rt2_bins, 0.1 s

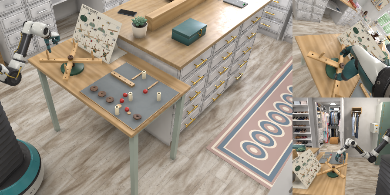R 540 -235 1010, 5 0 -100, 95 32 5, 72, tips 15 3 124, 24 91 125, 6 90 125, -10 40 66, -22 39 59. Base. Camera -625 -1480 2088, 65 32 -69, 46 -89 2

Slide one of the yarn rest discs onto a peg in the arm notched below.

0 126 110 124 129 127 115 63 128 128 128 128 128 128 128 128 128 128 128 128 128 128 128 128 128 128
